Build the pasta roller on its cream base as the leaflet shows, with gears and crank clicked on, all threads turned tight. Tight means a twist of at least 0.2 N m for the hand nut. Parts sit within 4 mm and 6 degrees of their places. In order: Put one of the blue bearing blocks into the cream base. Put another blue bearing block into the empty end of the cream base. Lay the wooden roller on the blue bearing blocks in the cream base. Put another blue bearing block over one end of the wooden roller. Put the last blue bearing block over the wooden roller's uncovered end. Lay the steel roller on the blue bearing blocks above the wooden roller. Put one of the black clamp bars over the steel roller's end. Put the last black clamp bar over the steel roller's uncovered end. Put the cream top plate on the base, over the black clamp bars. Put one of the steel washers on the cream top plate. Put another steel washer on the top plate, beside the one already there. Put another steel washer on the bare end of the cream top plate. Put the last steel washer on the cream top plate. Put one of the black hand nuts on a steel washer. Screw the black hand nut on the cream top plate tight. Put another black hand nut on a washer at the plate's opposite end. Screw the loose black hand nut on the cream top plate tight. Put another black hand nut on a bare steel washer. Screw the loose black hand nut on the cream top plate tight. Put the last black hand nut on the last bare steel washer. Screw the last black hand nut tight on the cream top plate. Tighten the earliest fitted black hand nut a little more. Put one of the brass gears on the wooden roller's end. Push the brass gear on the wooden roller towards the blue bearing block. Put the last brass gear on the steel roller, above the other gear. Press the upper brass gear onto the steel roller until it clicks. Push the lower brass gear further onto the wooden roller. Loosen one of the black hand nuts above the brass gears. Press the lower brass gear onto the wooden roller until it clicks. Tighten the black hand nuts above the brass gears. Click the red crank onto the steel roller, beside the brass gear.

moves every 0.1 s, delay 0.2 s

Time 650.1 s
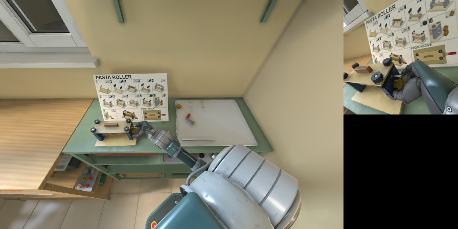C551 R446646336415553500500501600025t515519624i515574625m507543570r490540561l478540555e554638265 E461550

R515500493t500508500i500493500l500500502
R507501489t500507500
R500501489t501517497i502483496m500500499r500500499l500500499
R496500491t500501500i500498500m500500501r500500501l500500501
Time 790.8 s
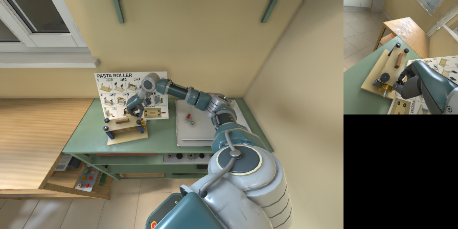C551 R449626351500600499401500489002t523536623i517562623m506545563r490541557l478540552e549592331 E461550

R500500499500500500500
hold
Rt495537479r499501499
Rt499525485i504473485
hold
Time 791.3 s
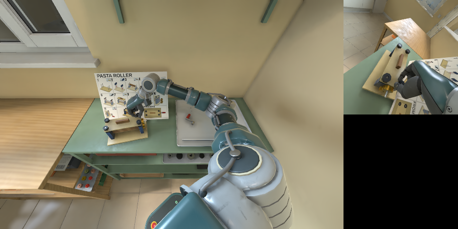C551 R449626350499600498401499488000t522551617i518554621m506545563r490542556l478542551e549592331 E461550

Rt499524485i505472484
Rt499525483i505470482
Rt499524483i506471482
Rt499521484i505473484
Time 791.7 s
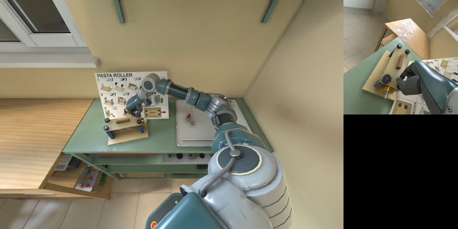C551 R449626351499600499401499488000t523554617i517556622m506545563r490543556l478542551e549592331 E461550

Rt495506494i502485493m500500502r500498502l501499502
Rt493481504i499505503m500499505r500498506l501498505
Rt492467506i497518505m500499510r501497507l501497506
Rt493469506i497518505m500499509r500499507l500499506
Rt494476504i498514503
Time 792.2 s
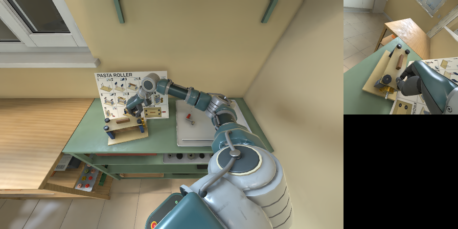C551 R449626351499600499401499488000t524550617i516556622m506545564r490541558l478540553e549592331 E461550

Rt497491501i499505501r500500502l501500502
Rt499499501i500501500m500500501r500500502l501500501
Rt500502500m500500501
Rt500503500
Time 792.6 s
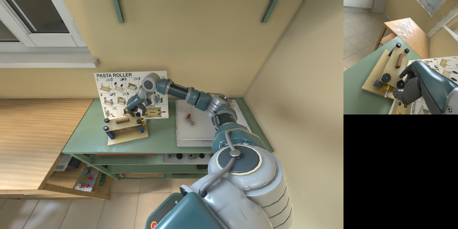C551 R450626351499600499401499489026t516519623i514575628m506544573r490540565l478539559e549592330 E461550

hold
hold
Rt499501501
hold
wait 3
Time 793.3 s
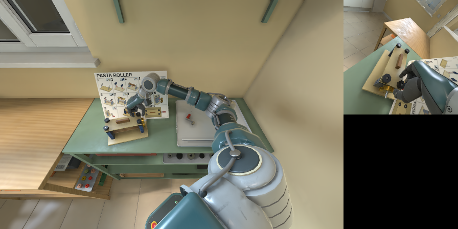C551 R450626351500600499401499489022t515522624i514575627m506544574r490540566l479539559e550592330 E461550

hold
R500496499
R500486500499502501500
R502479501497506503500
R506480500492513506500
R509484499488518508500t500504500i500487500
